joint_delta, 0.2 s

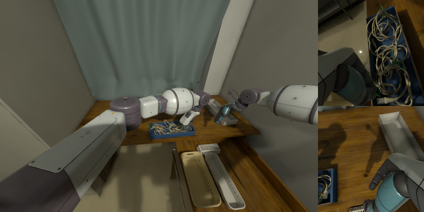R joints 117 66 -116 91 -80 52 -126, 717 -405 237, -26 52 -82, 83 -32 -46, 13, tips 21 34 153, 23 81 155, 8 54 93. L joints 96 -5 -92 59 -94 102 3, 706 -211 173, 9 -30 -95, 47 -83 30, 0, tips 19 -47 153, 26 -59 153, 9 -56 78. Torso joints 521. Base. Head 0 36. Camera 173 0 751, 81 0 -58, 0 -100 0

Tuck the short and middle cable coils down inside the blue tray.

R500500500500500500500501t500500500i500501500m500500500 L482494540447551510603501t505472489i505526487m500500500 B500500500
